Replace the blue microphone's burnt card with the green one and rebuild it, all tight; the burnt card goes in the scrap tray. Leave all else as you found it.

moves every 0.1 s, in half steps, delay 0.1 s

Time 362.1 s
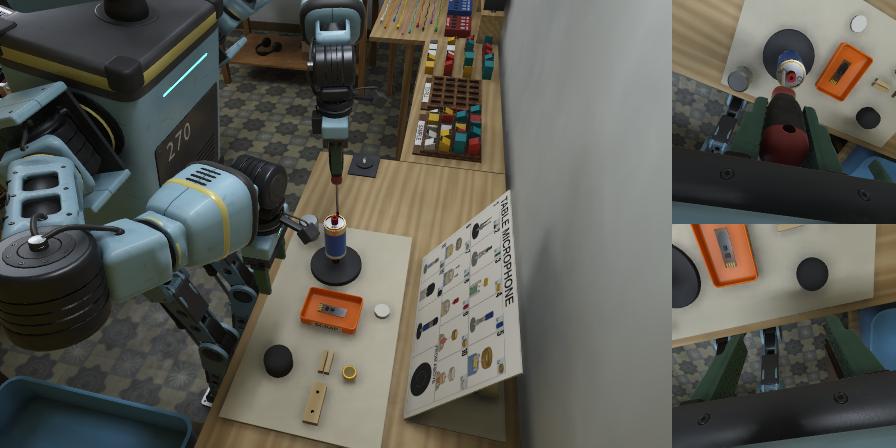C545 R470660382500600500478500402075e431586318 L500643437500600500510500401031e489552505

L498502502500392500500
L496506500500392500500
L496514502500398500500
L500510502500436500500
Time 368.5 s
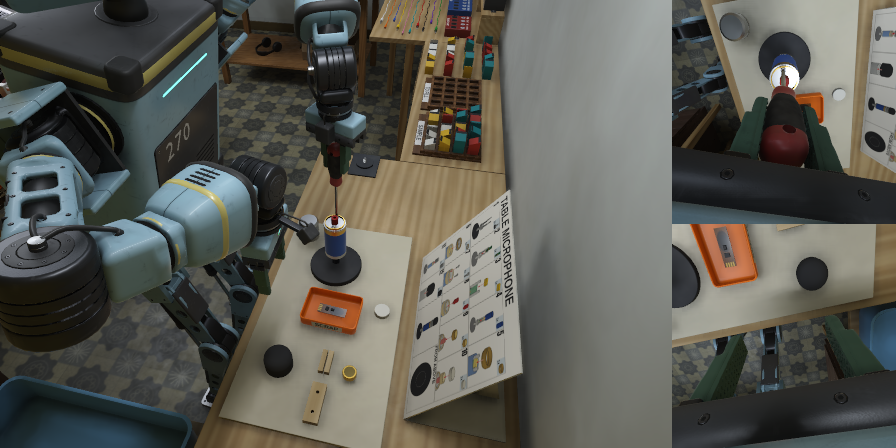C545 R470660382500600500478500402075e431586318 L500644437500600501578500437031e484547500

L504506500498614500500
L504506498498614498500
L504506498500612498500
L504506498500612498500
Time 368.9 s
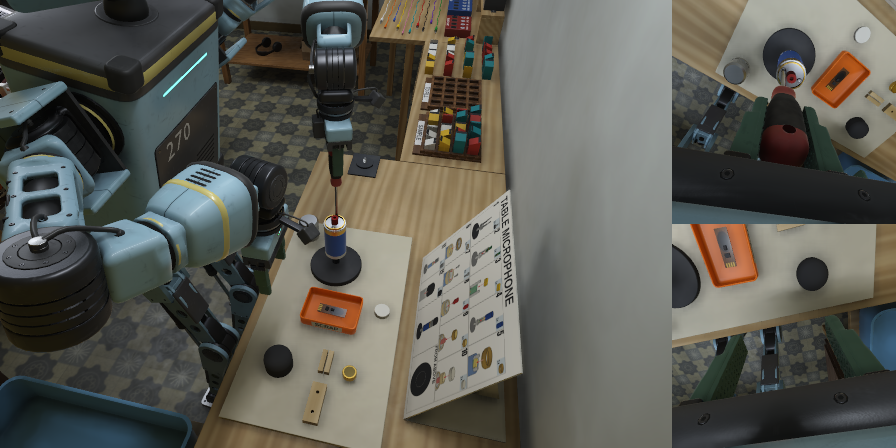C545 R470660382500600500478500402075e431587318 L500644437499600500504501400031e491555506

L504506498498612498500e518530516
L504506500498612498500
L502506498498612496500
L504506498498612496500
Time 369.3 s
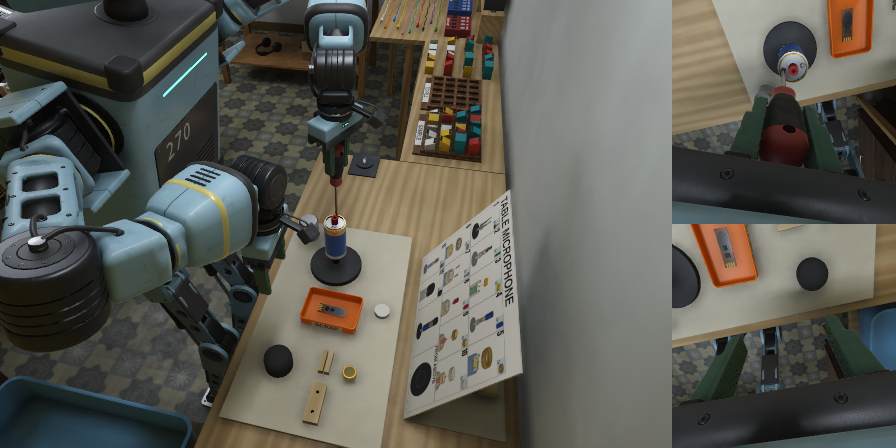C545 R470660382500600500478500402075e431587318 L499644437499600501429500430031e495562509

L504506500498612498500e512526510
L504506500498612498500
L504506500498612496500
L504506500498612496500
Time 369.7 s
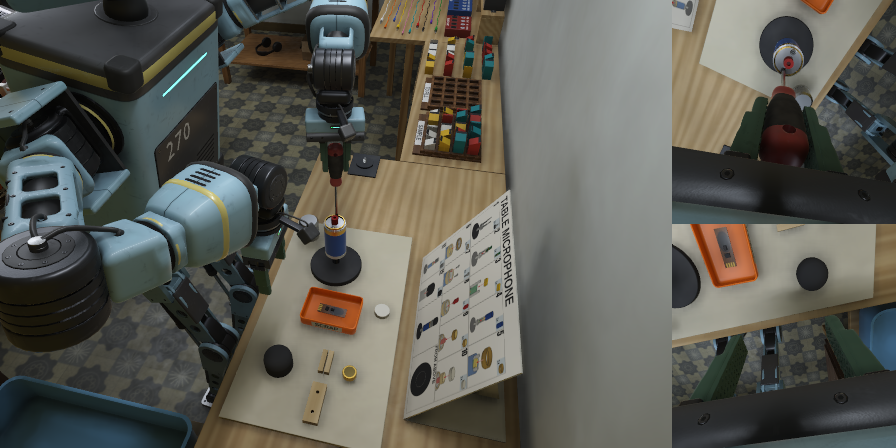C545 R470660382500600500478500402075e431587318 L499644437499600501401499516031e499569511

L504504500498614498500e508522510
L504504500498614496500
L504504502498612496500
L506504502498606496500
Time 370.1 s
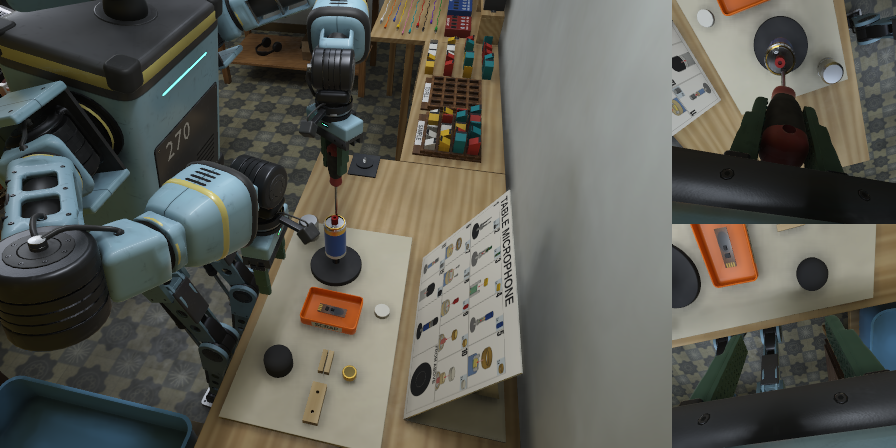C545 R470660382500600500478500402075e431586318 L498644437499600501438499578031e500573512

L506504502498582498500
L506504500498554498500e502506504
L500500498500476500500
hold
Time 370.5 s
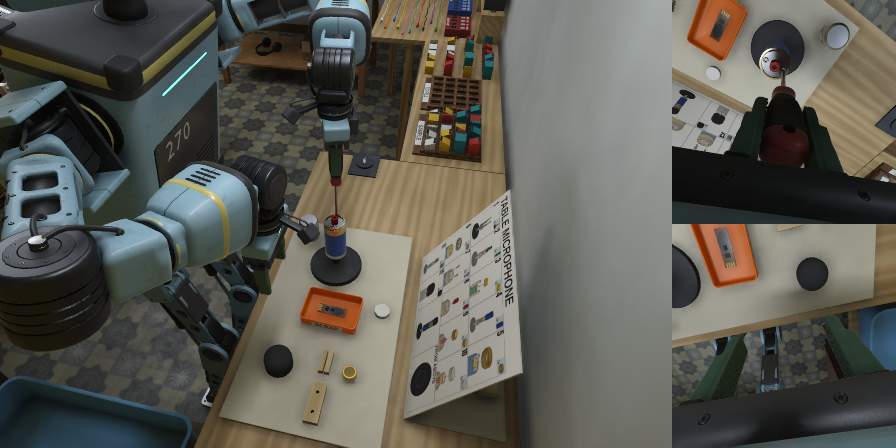C545 R470660382500600500478500402075e431587318 L498644437498600500490499600031e501575513

L500500500
hold
hold
L502502500500518498500
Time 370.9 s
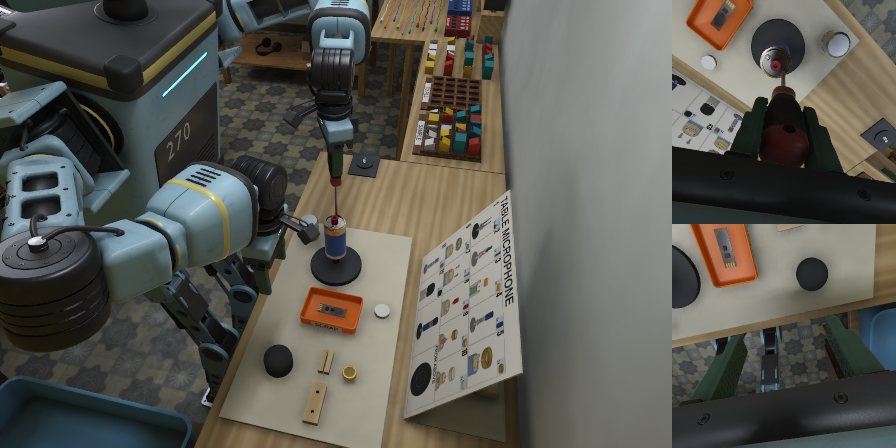C545 R470660382500600500478500402075e431587318 L498644437499600501475499597031e501575513

L504504500498532496500
L506504502498522498500
L506504500498508498500
hold
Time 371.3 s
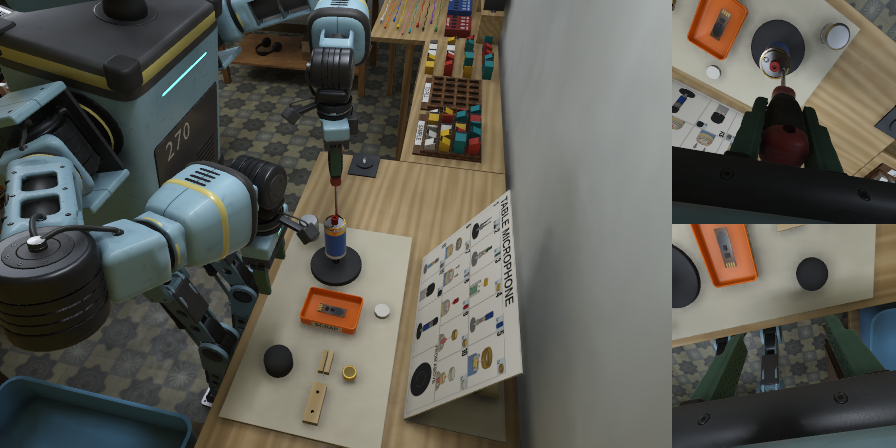C545 R470660382500600500478500402075e431587318 L498644438498600500490500599031e501576514

hold
L504504500500548496500
L504504502500588496500
L504504502498566496500
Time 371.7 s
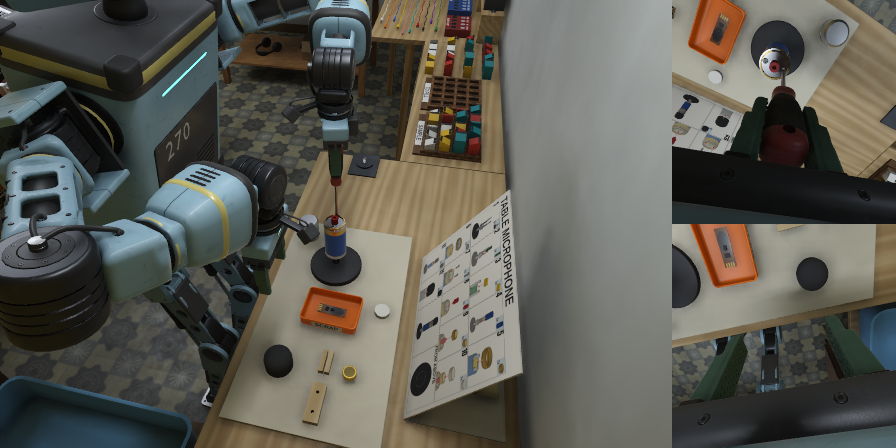C545 R470660382500600500478500402075e431587318 L498644438499600500514500599031e502578514

hold
hold
hold
L504494500
L504486500500496498500
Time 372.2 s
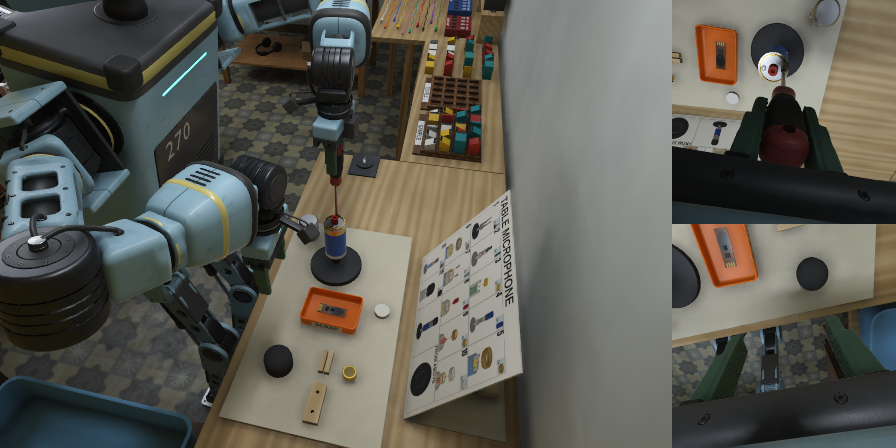C545 R470660382500600500478500402075e431587318 L498644438499600500532501595031e502579515

L504482498500468498500
L502486498500434498500e492474496
L500492498500410500500e492474496
L500488498498400502500e492474496
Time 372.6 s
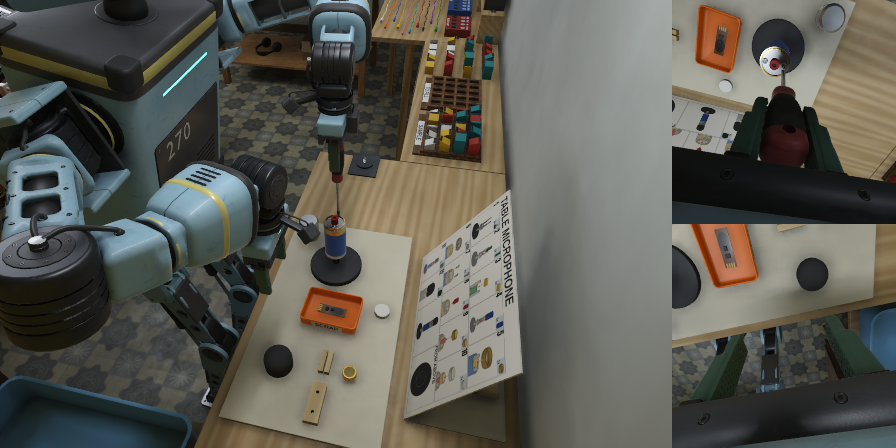C545 R470660382500600500478500402075e431586318 L499642438500600500499500600031e500574514

L500488498498396502500e492474496
L500488498500394502500e490474494
L498488496500394500500e490474492
L500490494500394500500e488472492
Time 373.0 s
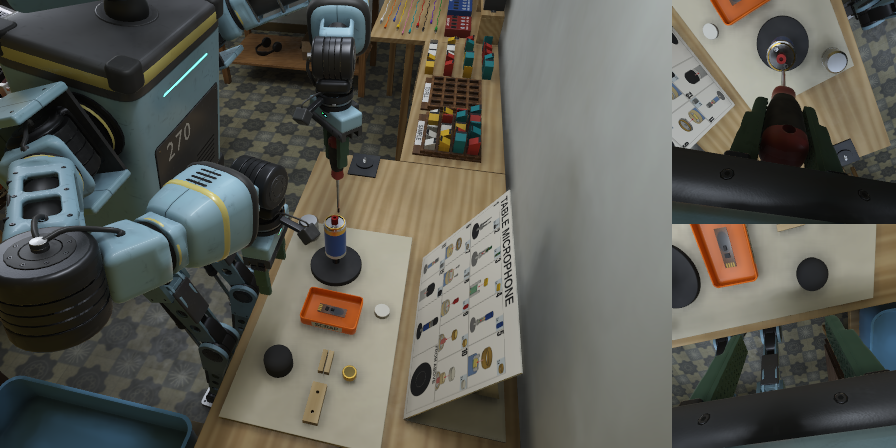C545 R470659382500600500478500402075e431586318 L499639437500600500427500569031e498568513

L500496492498394502500e490476488
L500492488498396500500e488474486
L498500488500396502500e488476480
L498498486500394500500
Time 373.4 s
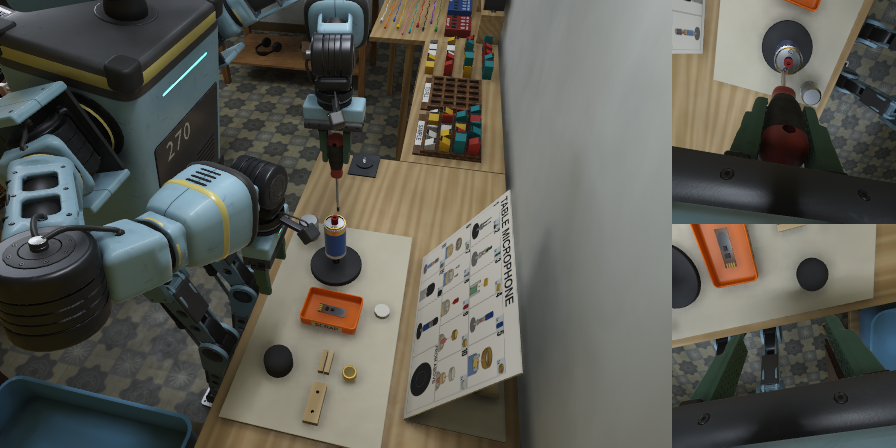C545 R470660382500600500478500402075e431586318 L499638435500600500400500496031e496563510

L498500486500394500500
L498502488498394502500
L498500488498394502500e482472478
L498500488500394500500e478468474
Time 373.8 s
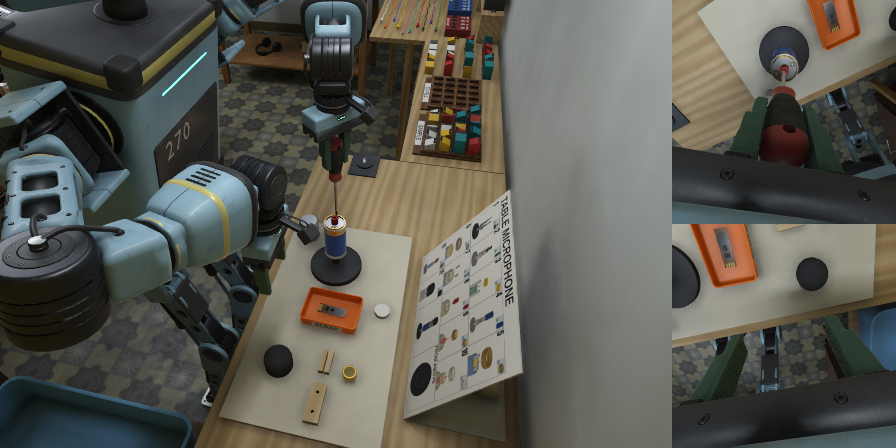C545 R470660382500600500478500402075e431586318 L499638432500600500427500432031e494559506

L498502488500394500500e476468474
L498504490500394500500
L498506494500394502500
L498506496500396502500
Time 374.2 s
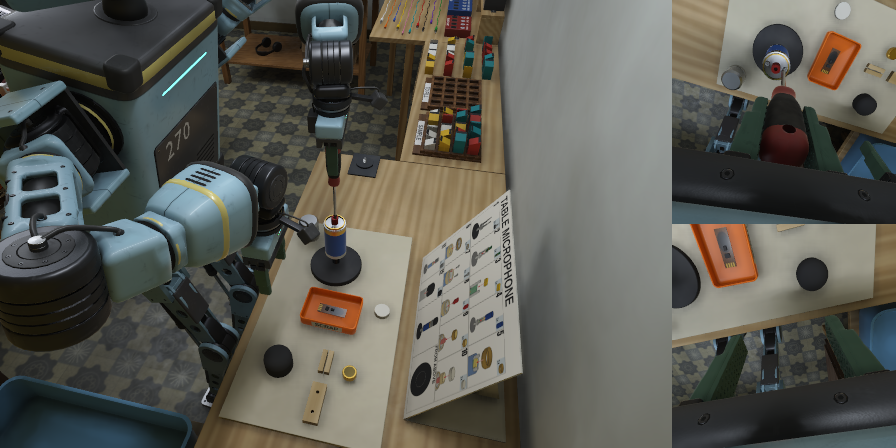C545 R470660382500600500478500402075e431587318 L498639430500600500510500400031e487551499

L498510498500396502500
L498514500500396500500
L496512502500408500500
L498510502500426500500e474480474
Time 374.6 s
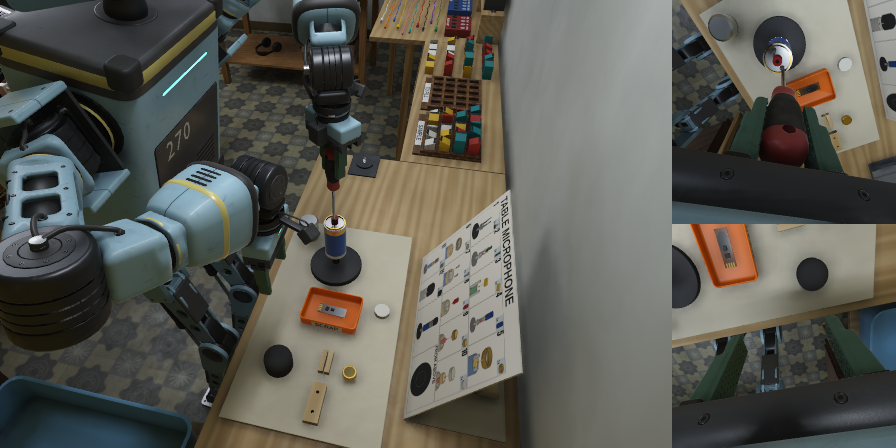C545 R470660382500600500478500402075e431586318 L498641430500600500572500430031e483547495

L500504500500456500500
L500500500
hold
L500500500500500500500
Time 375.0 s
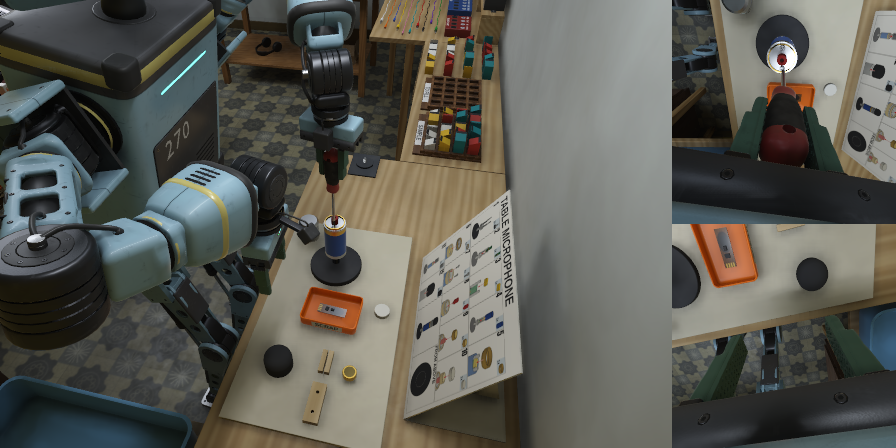C545 R470660382500600500478500402075e431586318 L498642430500600500592499460031e480544492

hold
L500500500
L500504500
L500508500
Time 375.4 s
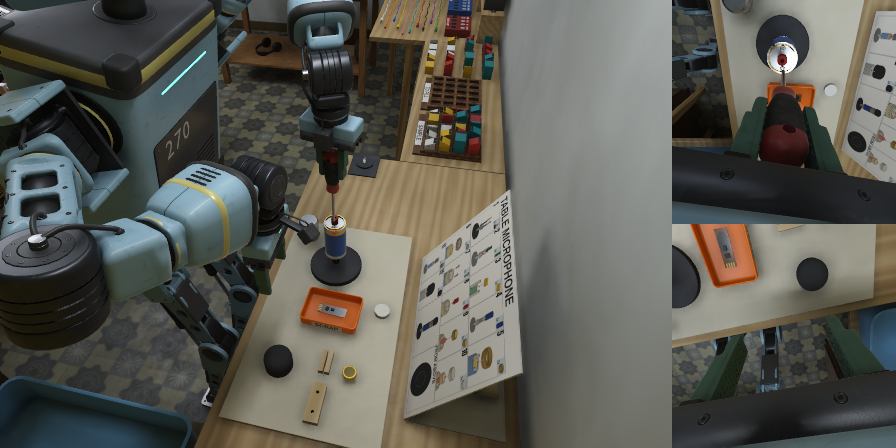C545 R470660382500600500478500402075e431586318 L498642430500600500592499460031e480544492

L500510500500500502500
L500508502
L500506500
hold
